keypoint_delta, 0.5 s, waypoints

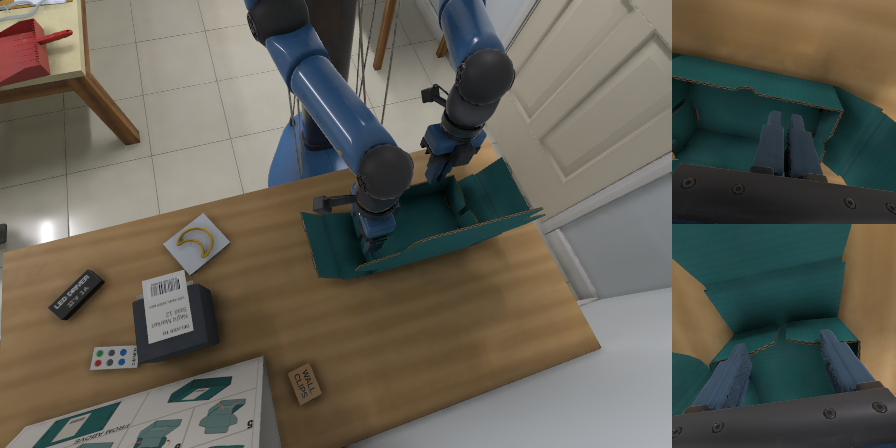R 92 617 222, 1 100 -2, -28 2 96, 72. L 236 579 331, -1 99 -17, 96 5 28, 9. Base. Camera 699, 5 93 35, 100 -6 0

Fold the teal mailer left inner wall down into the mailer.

R500516496501501501498498509 L636469486482506496428480481 B500500500
